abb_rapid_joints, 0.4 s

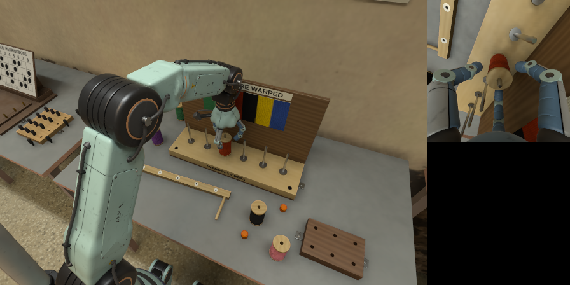R joints 8 18 88 3 63 -9, 497 -63 122, 1 2 -100, 100 -1 1, 64, tips 0 -40 146, 35 20 146, -34 20 146. Torso joints 192. Base. Camera -34 -297 753, 59 31 -75, 42 -90 -4
MoveAbsJ [7.8,18.2,88.4,2.9,62.8,-8.7], vmax, fine, tool0;
g_MoveTo 64.1;
Set_thumb [0.0,-40.1,146.2];
Set_index [35.1,20.2,146.4];
Set_middle [-34.3,19.8,146.3];
Set_torso [191.8];
Set_base [0.0,0.0,0.0];

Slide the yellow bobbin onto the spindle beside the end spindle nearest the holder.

MoveAbsJ [3.8,13.7,86.6,1.9,68.9,-4.0], vmax, fine, tool0;
g_MoveTo 64.3;
Set_thumb [0.0,-41.0,146.1];
Set_index [35.6,20.7,146.3];
Set_middle [-34.4,20.0,146.3];
